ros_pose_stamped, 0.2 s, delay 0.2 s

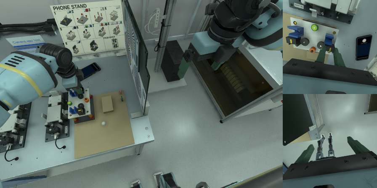R 392 -179 349, 0 0 -100, 0 -100 0, 110. L 591 240 117, 0 0 -100, 100 -4 0, 25. Base. Camera 195 80 655, 46 -18 -87, -30 -95 4
right_pose: {position: {x: 0.3918, y: -0.1789, z: 0.3486}, orientation: {x: -1.000, y: 0.000, z: -0.001, w: 0.000}}
right_gripper: {position: 0.1100}
left_pose: {position: {x: 0.5910, y: 0.2405, z: 0.1172}, orientation: {x: 0.722, y: 0.691, z: 0.002, w: 0.000}}
left_gripper: {position: 0.0251}
base: {forward: 0.0000, left: 0.0000, turn_left: 0.000}

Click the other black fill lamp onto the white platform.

right_pose: {position: {x: 0.3933, y: -0.1789, z: 0.3478}, orientation: {x: -1.000, y: 0.000, z: 0.000, w: 0.000}}
left_pose: {position: {x: 0.5924, y: 0.2409, z: 0.1142}, orientation: {x: 0.722, y: 0.692, z: 0.001, w: -0.001}}
left_gripper: {position: 0.0161}
base: {forward: 0.0001, left: 0.0000, turn_left: 0.000}
